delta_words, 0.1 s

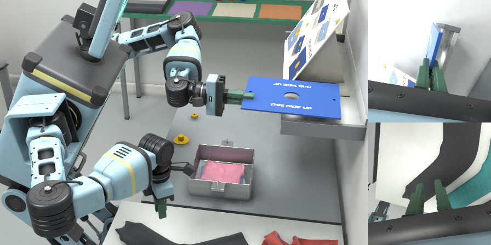R -89 928 1013, 0 100 0, 37 0 -93, 20. L 167 681 1196, 97 1 -23, -1 100 0, 5. Base. Camera 1041, -1 53 85, 100 2 0

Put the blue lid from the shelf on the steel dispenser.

R right 0 tipaway 0 L left 10 up 5 away 6 cw 6 close 5 B500500500
